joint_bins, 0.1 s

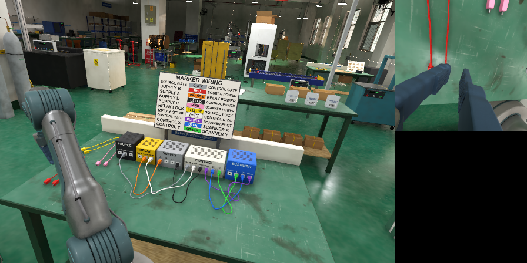R joints -42 41 72 -8 81 -119, 500 374 902, -8 -27 -96, -27 -92 28, 21. Torso joints 44. Base. Camera -337 -197 1481, 91 -3 -41, 0 -100 8

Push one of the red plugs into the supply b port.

125 130 128 127 125 124 59 128 128 128 128
